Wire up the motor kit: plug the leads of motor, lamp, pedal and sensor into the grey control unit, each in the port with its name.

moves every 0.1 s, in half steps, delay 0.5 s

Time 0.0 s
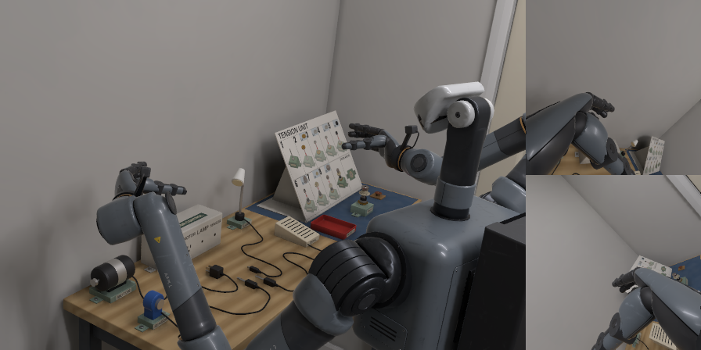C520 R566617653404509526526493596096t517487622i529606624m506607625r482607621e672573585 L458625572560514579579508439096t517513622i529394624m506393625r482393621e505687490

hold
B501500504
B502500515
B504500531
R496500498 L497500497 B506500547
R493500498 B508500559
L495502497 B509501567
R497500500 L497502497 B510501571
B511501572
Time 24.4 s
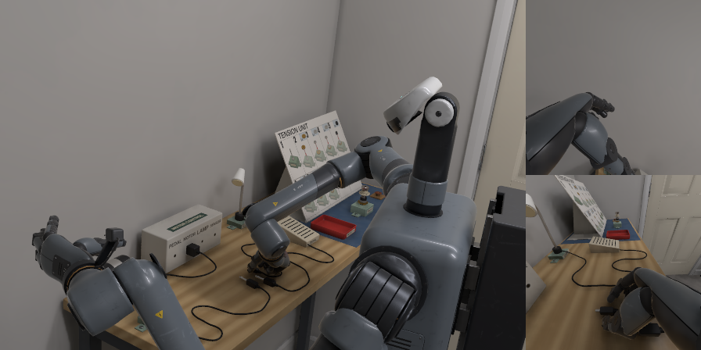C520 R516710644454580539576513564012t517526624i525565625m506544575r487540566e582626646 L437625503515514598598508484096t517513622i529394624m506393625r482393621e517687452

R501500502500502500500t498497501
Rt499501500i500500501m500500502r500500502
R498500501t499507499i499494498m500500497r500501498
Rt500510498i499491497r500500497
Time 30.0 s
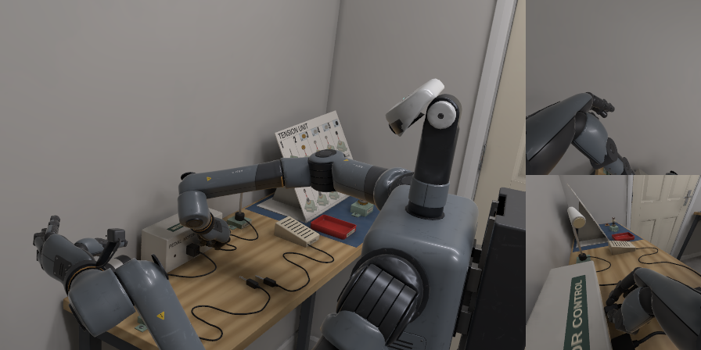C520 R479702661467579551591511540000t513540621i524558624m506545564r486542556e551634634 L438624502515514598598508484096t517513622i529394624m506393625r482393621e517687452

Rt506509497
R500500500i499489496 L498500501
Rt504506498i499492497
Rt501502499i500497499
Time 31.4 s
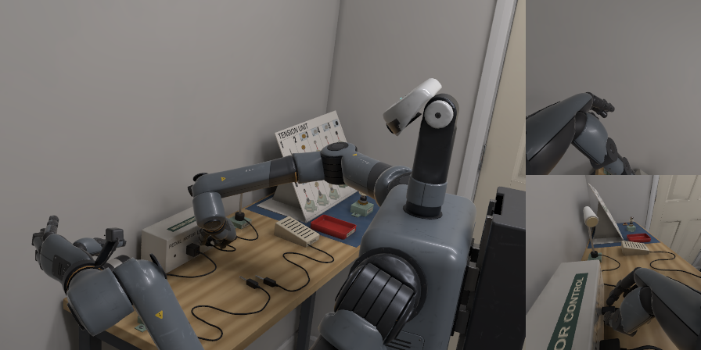C520 R481700660457580543580511558003t517533623i525560625m506545564r486542556e560629640 L437625503515514598598508484096t517513622i529394623m506393625r482393621e517687452

R576508435499498498500t500499501
R575514434
R575522434m500500501r500500501
R575526437500498500500
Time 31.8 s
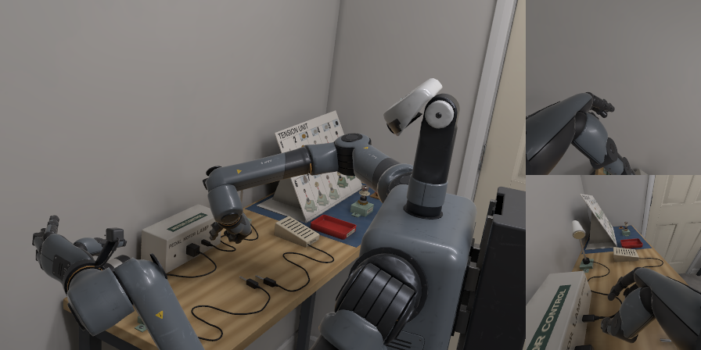C520 R491693652457579543580512559019t517522623i526571625m506544570r487541561e568624643 L437625503515514598598508484096t517513622i529394623m506393625r482393621e517687452

R570528440
R558522451
R541516465497500500500
R521510482
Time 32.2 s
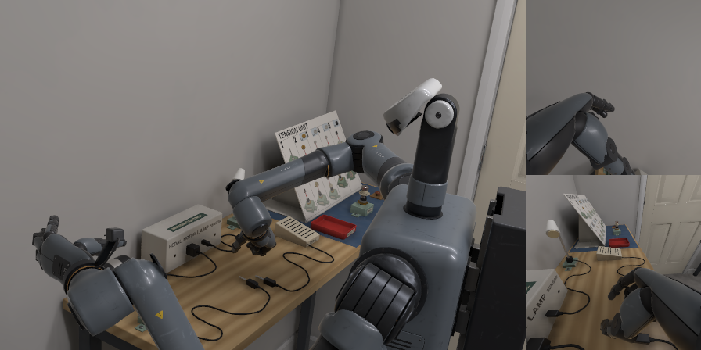C520 R507695638455580541578513561021t517520624i526572625m506544574r487540566e575623645 L437625503515514598598508484096t517513622i529394624m506393625r482393621e517687452

R508504494
hold
hold
R503514513502498499500t500504500i500499501
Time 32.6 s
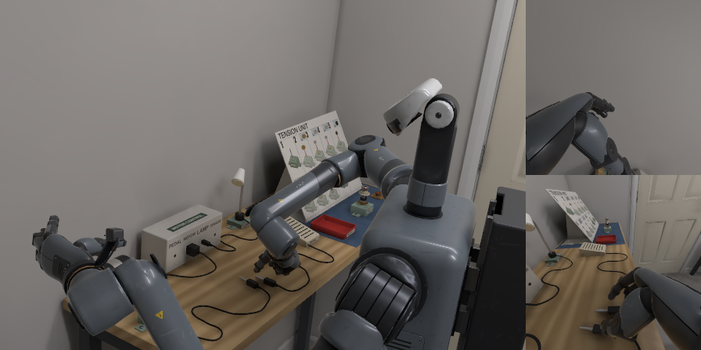C520 R522700625455579541578513562021t517520624i526572625m506544575r487540567e577626645 L437625503515514598598508484096t517513622i529394624m506393625r482393621e517687452

R506530526502494499500t500506500i500496501
R509538529500494500500i500496500
R508536522
R505532512500498500500t500506498i499493498m500500498r500500499
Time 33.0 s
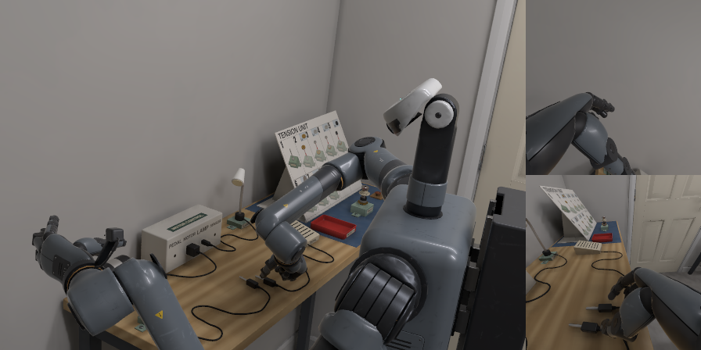C520 R525701623455580540578513562021t517520624i526572625m506544575r487540567e578627645 L437625503515514598598508484096t517513622i529394624m506393625r482393621e517687452

R503526503t500501500i500498500m500500499r500501500
R502514499t500504499i500495499m500500499r500500499
R499504498t500506498i499493498m500500497r500500497
Rt499497501i500502501m500500501r500500501 L500500500
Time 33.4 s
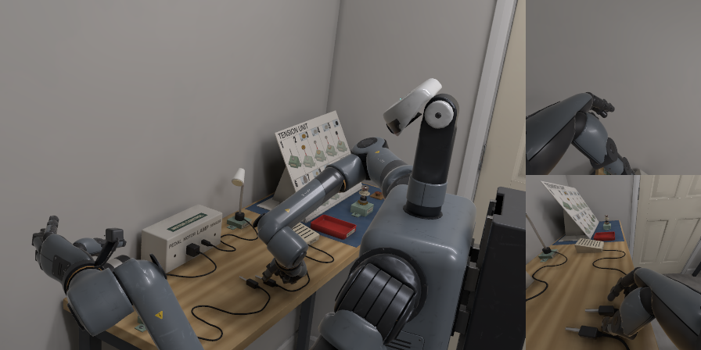C520 R526706627454580539576513564015t517525624i525569625m506544575r487540567e580627646 L437625503515514598598508484096t517513622i529394623m506393625r482393621e517687452

Rr500500501
Rt498498502
R500502500t499503501
R500500500499502498500t499505500
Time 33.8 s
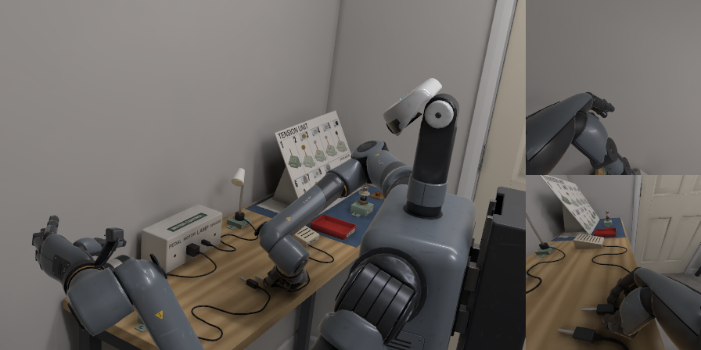C520 R526711628453580539575513565009t518529623i525564624m506544574r487541566e581629646 L437625503515514598598508484096t517513622i529394624m506393625r482393621e517687452

Rt499507499
Rt499507499
R501502502500500500500
Rt499505500
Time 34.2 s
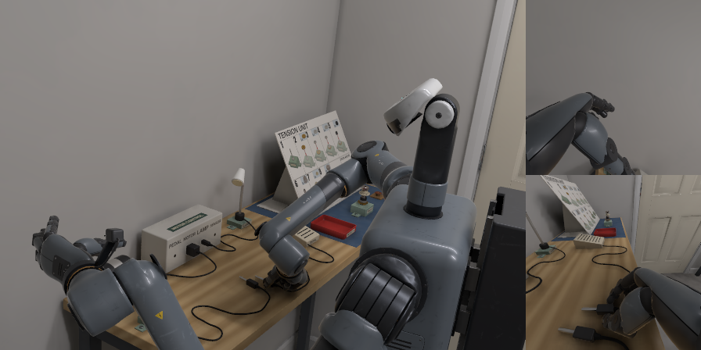C520 R526711628453579539575513565008t518529624i525563624m506544574r487540566e580629646 L437625502515514598598508484096t517513622i529394623m506393625r482393621e517687452

Rt499505500
R500498503t499505500
R495476504t499507499
R487452506500498500500t500504498i500495499
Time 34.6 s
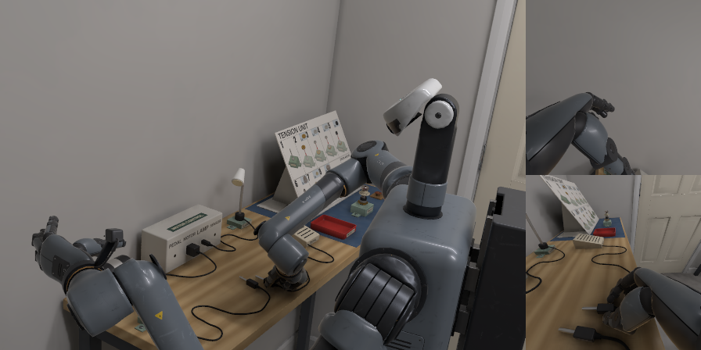C520 R526711628454580539576513564005t518533624i525565625m506544575r487540566e580629646 L437625502515514598598508484096t517513622i529394623m506393625r482393621e517687452

R462442498t501506498i499491498m500500498r500500498
R434448490t501503499i500492498m500500497r500500497
R412470483t501504499e433504486
R400492478500498500500i500495499m500500497r500500497
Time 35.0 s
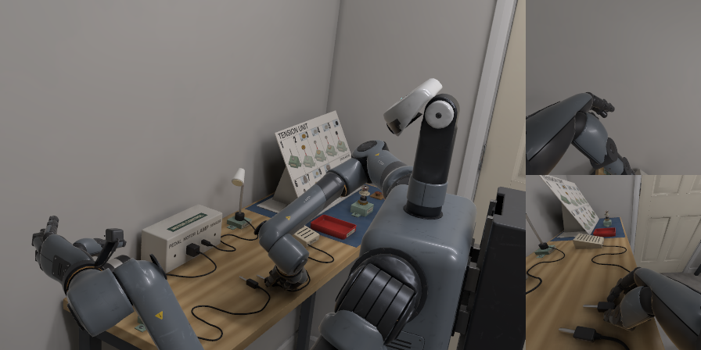C520 R526711628454580539576513564002t518537624i525566625m506544575r487540566e581629646 L437625502515514598598508484096t517513622i529394623m506393625r482393621e517687452

R397502475m500500497r500500497
R400502475500498500500t501507498i499495499m500500497e415508465
R403506488i499493498m500500497r500501497e425500464
R409510507501498502500t502508497i500492497m500500497
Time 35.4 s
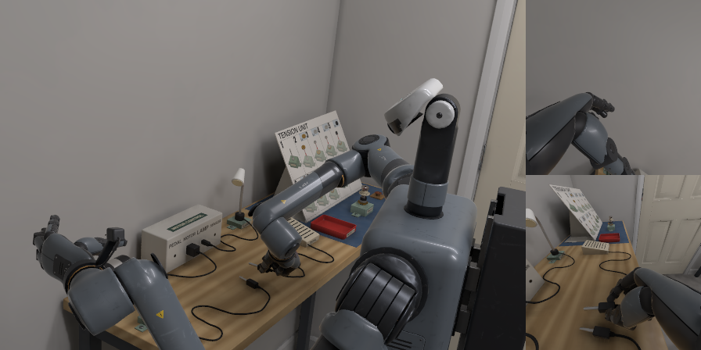C520 R518700628453580538575513565000t517538624i525564625m506544573r487540565e578625646 L438624503515514598598508484096t517513622i529394624m506393625r482393621e517687452

R427514520t502509497i499491497m500500497r500501497
R450512524t502510497i499490497m500500497
R470508520t503510497m500500497r500501498
R485502513m500501498r500501498
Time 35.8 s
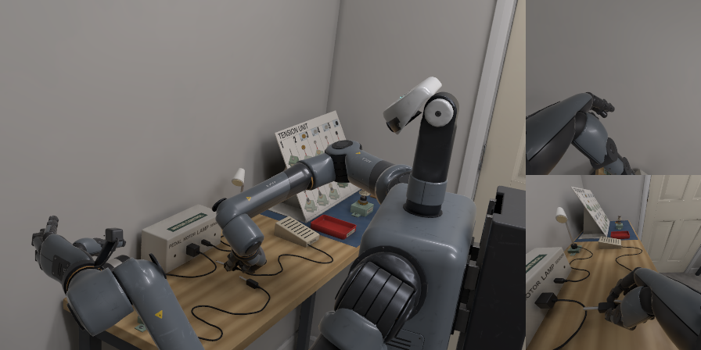C520 R496700623454580538575513565000t516538624i525564625m506544569r487540561e560628640 L437625503515514598598508484096t517513622i529394624m506393625r482393621e517687452

R492500506t503508497i499491497
R494500502t502505498i499494498
R497500503t502504499i500496499m500500501r500500501
Rm500499502r500499502
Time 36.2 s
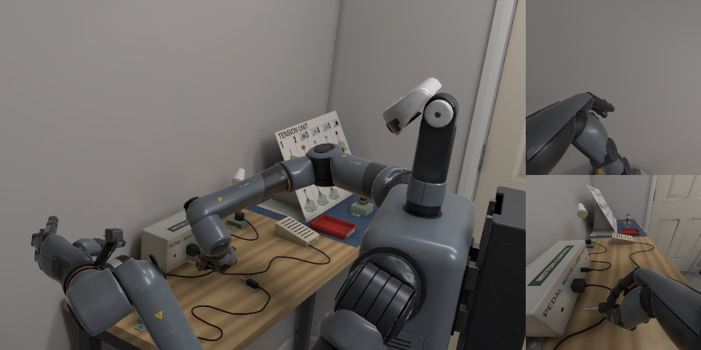C520 R480702626453580538574512566000t516539623i525564625m506544566r487542558e550630634 L437625503515514598598508484096t517513622i529394623m506393625r482393621e517687452

Rm500499503r500499503
hold
R498500501
R485500504
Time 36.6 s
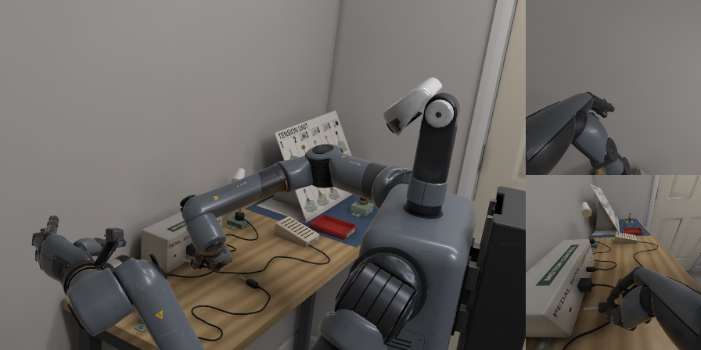C520 R477702628453580538574513566000t516538623i525564625m506545564r486543556e549630633 L437625503515514598598508484096t517513622i529394623m506393625r482393621e517687452

R474500509498502501500
R474500509
R481500508
R485498507
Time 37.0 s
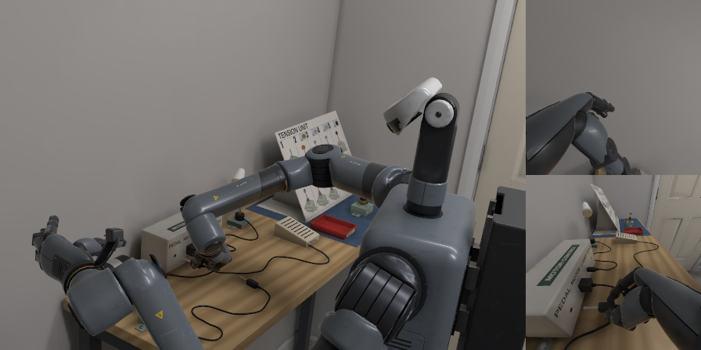C520 R477702629453580538574513566000t517538624i525564625m506544567r487542559e549630633 L437625503515514598598508484096t517513622i529394624m506393625r482393621e517687452

R488498508
R494500505
hold
R500500500
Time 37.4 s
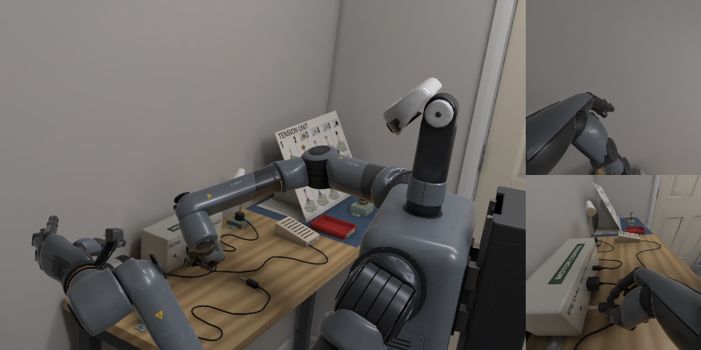C520 R472703631453580538575513565000t517538624i525564625m506544567r487542559e547631632 L437625503515514598598508484096t517513622i529394623m506393625r482393621e517687452

hold
R500498500500502500500t502507498i499493498m500500501r500500501
R499500498499510498500t502511497i499489497
R494500500499518498500t503514495i499486495m500500499r500500499
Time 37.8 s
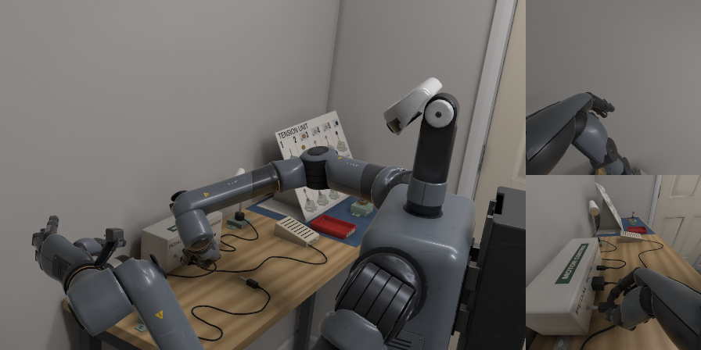C520 R470702632453580538575514565000t517538624i525564625m506544567r487542559e546631631 L437625503515514598598508484096t517513622i529394623m506393625r482393621e517687452

R491500502500524500500t503514495m500500497r500501498
R487500506501524502500i499486495
R484500509500522500500m500501498r500501498
R481500511500518500500t506515495i499484495m500501498
R475500514501514502500t507517493i498481493
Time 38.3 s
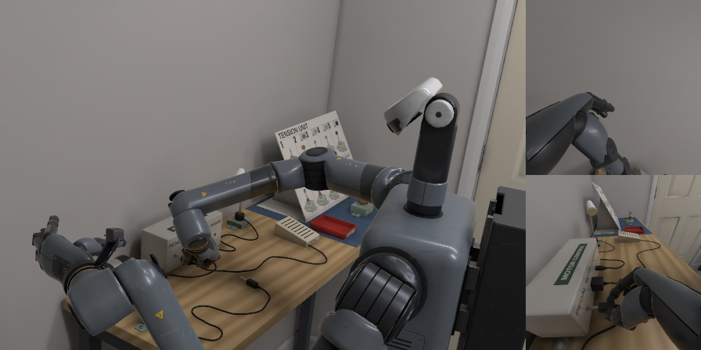C520 R470702632455580539578513561000t517539624i525564625m506544568r487542560e545631630 L437625503515514598598508484096t517513622i529394623m506393625r482393621e517687452

R478502514500510500500t507520492i498478492r500500499
R477502517500508500500t509521491i498474489
R477504517t510523490i498471487
R479506515501502502500t511524488i497468484
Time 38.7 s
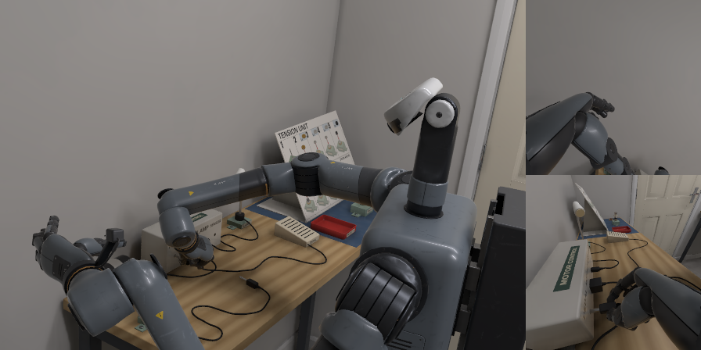C520 R468702633463580547587513547000t514540623i525564625m506544564r486543558e540634625 L438625502515514598598508484096t517513622i529394623m506393625r482393621e517687452

R483504514
Rt512524489i497469485
Rt513524489
hold
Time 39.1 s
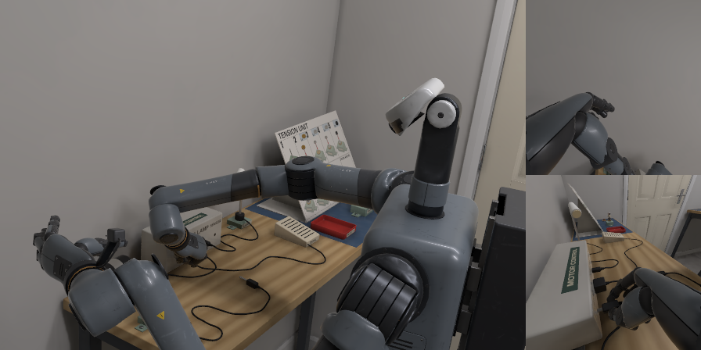C520 R465702635467580549591513540000t512543622i525564625m506545563r486543557e536635621 L438624502515514598598508484096t517513622i529394623m506393625r482393621e517687452

hold
R495502507t507513495i498484494
R498502504t499500500i500499500
Rt500499500i500501500
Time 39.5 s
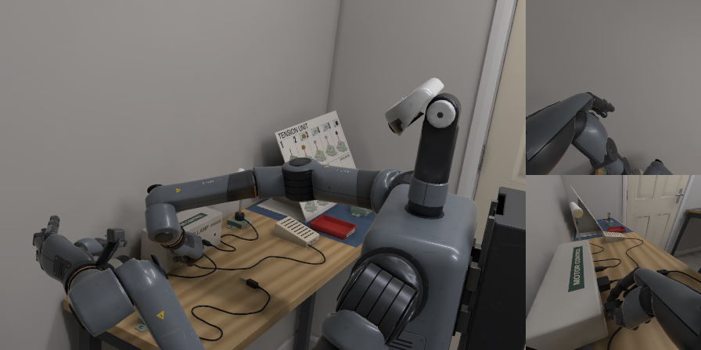C520 R463702636467580550591513539000t512543622i525564625m506545563r486543557e535635619 L438625502515514598598508484096t517513622i529394624m506393625r482393621e517687452

R498502504500498500500t500498500i500501500
R504502502500488500500t501498500i500501500
R512500498500476500500t501498500i500502500
R517500496500472500500t503489501i501505500m500499504r500499504
R520500496500472500500t505485501i501504500m500498507r500499505
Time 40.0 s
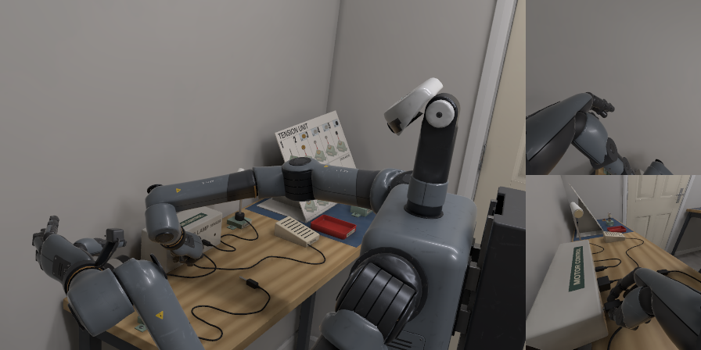C520 R463702636466580550591513540000t511543622i525565625m506545563r486543557e535635619 L437625502515514598598508484096t517513622i529394624m506393625r482393621e517687452

R517500496500472500500t505487501i500501500m500499508r500499505
R513500497500476500500t503494501i500497500m500500507r500499505
R509498498500486500500i500496500m500501505r500499505
Ri499496500
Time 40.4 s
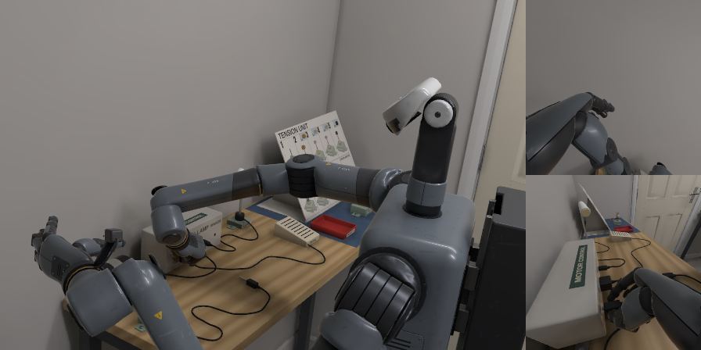C520 R464702635461580546586513550000t511539622i525568625m506545563r486543557e537634622 L437625503515514598598508484096t517513622i529394623m506393625r482393621e517687452

R500500500t500501500m500500502
Rt500503500i499497500r500500501
Rt500505500i499494500
Rt500505500i499494500
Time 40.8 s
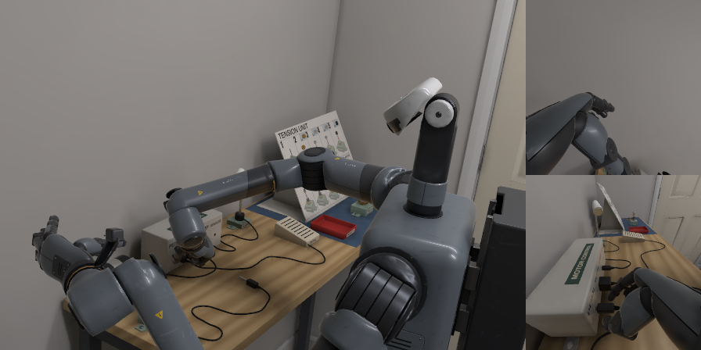C520 R467702634453580538575513565014t517526623i525569625m506544572r487541563e544631629 L437625503515514598598508484096t517513622i529394624m506393625r482393621e517687452

Rt500505500i499494500
Rt500505500i500499499
Rt500505500
Rt500503500
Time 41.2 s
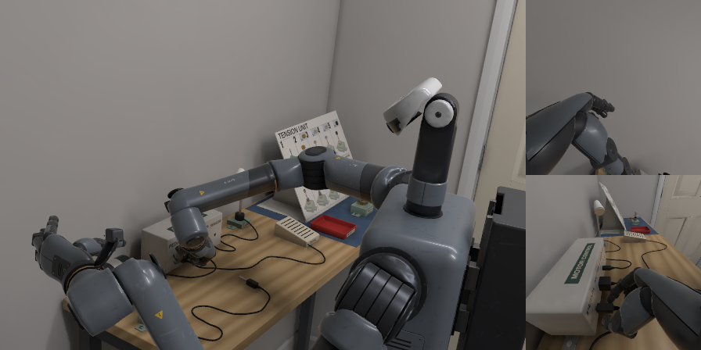C520 R467702634453580537574513566010t517528624i525565625m506544575r487541566e545631630 L437625503515514598598508484096t517513622i529394623m506393625r482393621e517687452

Rt500503499i499492499
Rt501505498i499487497m500500497r500500498
Rt502508497i499485496r500500497
Rt502509497m500500497
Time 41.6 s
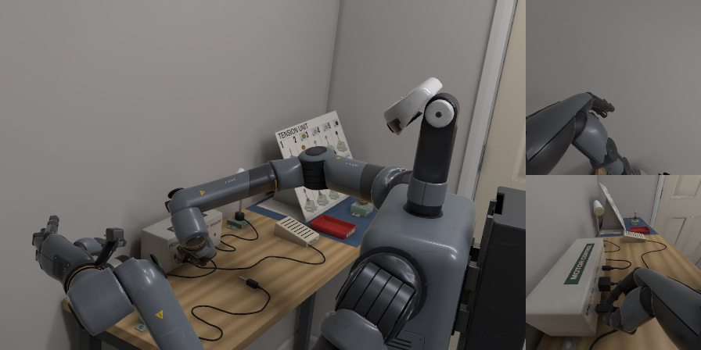C520 R467702634453580537574513565003t517533624i525562625m506544575r487541566e545631630 L437625503515514598598508484096t517513622i529394624m506393625r482393621e517687452

Rt502510497m500500497r500500497
Rm500500497r500500497
Rm500500497
Rm500500497r500500497
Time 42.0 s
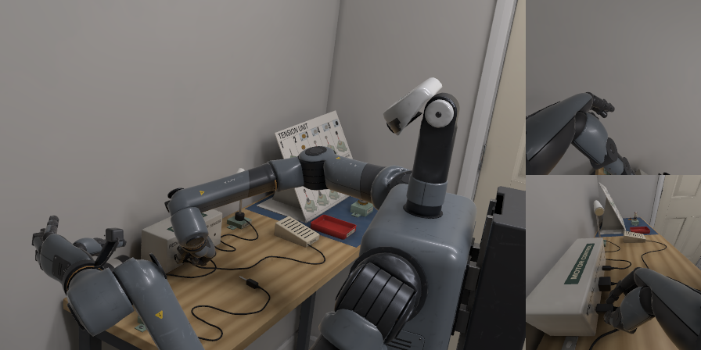C520 R467702634453580537574513565001t516534624i525560625m506544574r487541565e545631630 L437625503515514598598508484096t517513622i529394623m506393625r482393621e517687452

hold
Rm500500497r500501497
hold
Rm500500497r500501498
R499500498500502500500t502513496i499485495m500501498r500501499
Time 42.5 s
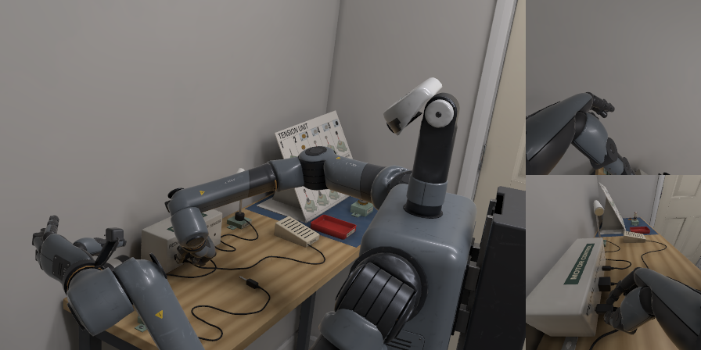C520 R467702635453580537574513565001t516534623i525559625m506544569r487541561e545631630 L437625503515514598598508484096t517513622i529394624m506393625r482393621e517687452

R497500497500514500500t503522491i498477489m500501499r500501500
R495500497500528500500t504529487i497470484
R487500498500536500500t505529487
R484500500500536500500t507529487i498469484m500500499r500500499
R483502504500524500500t508527488
R480502507500510500500t510526489
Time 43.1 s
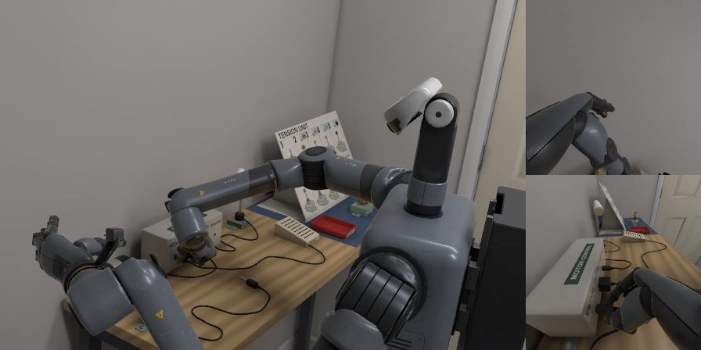C520 R467702635453580538575513565001t516534623i525559625m506544565r487542557e545631630 L437625503515514598598508484096t517513622i529394623m506393625r482393621e517687452

R479502510
R481504511
R482504510
hold
